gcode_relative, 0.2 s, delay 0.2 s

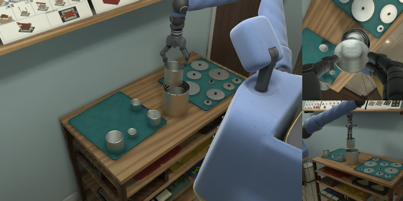R 645 -397 1184, 0 1 -100, -92 -40 -1, 75, tips 0 -49 176, 15 49 178, -15 48 178. Base. Camera -160 812 2081, 49 -61 -63, -78 -62 -1

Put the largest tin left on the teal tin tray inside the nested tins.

G91 G1 X0.3 Y-0.2 Z-7.8 A0.0 B0.0 C0.0 S60.6
